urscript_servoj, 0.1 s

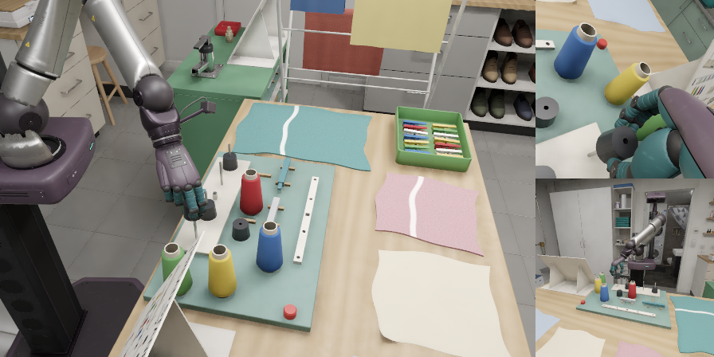R joints -47 38 -75 120 29 22 24, 458 -167 1013, 1 1 -100, 46 -89 0, 32, tips 14 23 124, 24 70 125, 6 70 125, -10 42 56, -22 42 51. Torso joints 714. Base. Camera 621 -857 1637, 0 78 -62, 100 1 1
servoj([-0.8221, 0.6616, -1.3121, 2.0948, 0.5039, 0.3877, 0.4145])
rq_move(171)
set_thumb([0.014, 0.023, 0.124])
set_index([0.024, 0.070, 0.125])
set_middle([0.006, 0.070, 0.125])
set_ring([-0.010, 0.042, 0.056])
set_little([-0.022, 0.042, 0.051])
set_torso([0.714])
set_base([0.000, 0.000, 0.0000])

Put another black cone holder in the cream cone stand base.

servoj([-0.7715, 0.6739, -1.2370, 2.1130, 0.5364, 0.3210, 0.4077])
rq_move(210)
set_thumb([0.016, 0.038, 0.121])
set_index([0.023, 0.062, 0.123])
set_middle([0.006, 0.062, 0.123])
set_ring([-0.011, 0.042, 0.056])
